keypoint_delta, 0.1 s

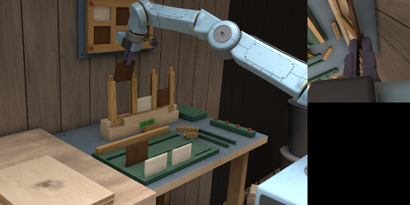R -88 230 1348, -26 93 25, -66 -36 66, 5. Base. Camera 511, 1 28 96, 100 -5 0

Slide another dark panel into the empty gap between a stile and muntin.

R497502505484492514491493506 B500500500
